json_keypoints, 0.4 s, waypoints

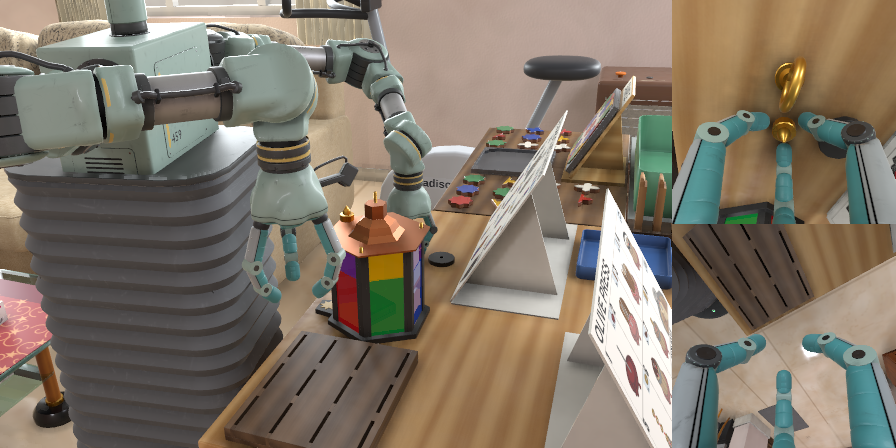R 415 -381 1020, 0 0 -100, 39 -92 0, 44, tips 0 -30 147, 26 15 147, -26 15 147. L 461 215 775, 0 0 -100, 79 62 0, 35, tips 0 26 147, 22 -13 146, -22 -13 146. Base. Camera 664 -1075 1412, -25 88 -40, 97 24 -6
{"right": {"points": [415.4, -380.8, 1140.0, 402.7, -351.3, 1020.0, 427.6, -410.6, 1020.0], "thumb": [0.0, -30.2, 146.7], "index": [26.2, 15.3, 146.8], "middle": [-26.0, 15.0, 146.7]}, "left": {"points": [461.1, 214.6, 894.6, 483.2, 231.9, 774.7, 439.8, 197.8, 774.5], "thumb": [0.0, 25.7, 146.7], "index": [22.1, -13.1, 146.4], "middle": [-22.1, -12.6, 146.4]}, "base": [0.0, 0.0, 0.000]}

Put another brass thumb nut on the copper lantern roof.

{"right": {"points": [416.2, -380.4, 1139.7, 403.5, -351.1, 1019.6, 428.4, -410.6, 1019.8], "thumb": [0.0, -29.5, 146.7], "index": [26.1, 15.3, 146.8], "middle": [-25.8, 15.2, 146.6]}, "left": {"points": [460.8, 215.3, 891.7, 477.3, 228.3, 771.7, 444.4, 202.7, 771.7], "thumb": [0.0, 18.1, 146.8], "index": [17.0, -10.4, 146.3], "middle": [-15.6, -9.4, 146.3]}, "base": [-0.6, -0.2, 0.000]}
